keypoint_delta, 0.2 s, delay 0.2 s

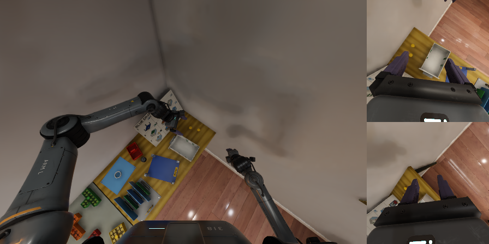R 311 847 100, 9 93 36, 26 33 -91, 48. L -5 711 252, 56 82 -12, -23 2 -97, 94. Base. Head 0 69. Camera 1846, 0 93 36, 100 0 0

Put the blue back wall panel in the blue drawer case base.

R499500499 L460524411513508575450517481 B500500500
